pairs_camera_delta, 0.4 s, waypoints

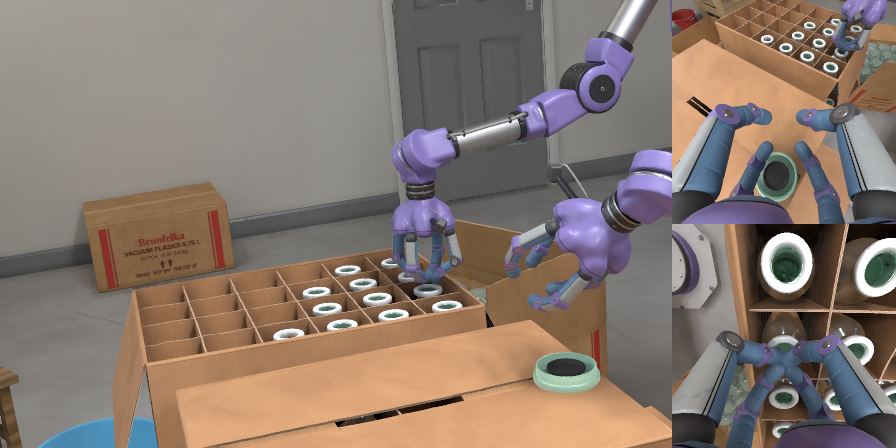R 190 118 2049, 10 96 25, -86 -5 51, 7, tips 0 -16 166, 9 -2 161, 0 11 162, -9 -2 161. L 315 86 1550, -50 53 68, 8 -76 65, 55, tips 0 37 179, 37 0 178, 0 -37 179, -37 0 179. Camera 1356, -10 -96 -27

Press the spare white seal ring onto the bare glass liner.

R: position x=+0 y=+15 z=-1 rotation rx=+0.0 ry=+0.0 rz=+0.1 grip=+54 thumb thumb_x=+0 thumb_y=-24 thumb_z=+13 index index_x=+32 index_y=+2 index_z=+18 middle middle_x=+0 middle_y=+30 middle_z=+17 ring ring_x=-33 ring_y=+1 ring_z=+17 | L: position x=+0 y=+0 z=+0 grip=+1 thumb thumb_x=+0 thumb_y=+0 thumb_z=+0 index index_x=+0 index_y=+0 index_z=+0 middle middle_x=+0 middle_y=+0 middle_z=+0 ring ring_x=+0 ring_y=+0 ring_z=+0
